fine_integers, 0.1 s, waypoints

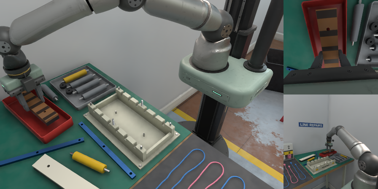R 690 -248 59, -1 0 -100, -99 -12 1, 44. Base. Camera 786 392 539, -52 -57 -64, -73 68 -1
69029,-24801,5937,23476,-20837,-140,4355,0,0,0

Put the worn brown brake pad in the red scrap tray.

69054,-24691,6055,23471,-20852,-86,3342,1,41,7
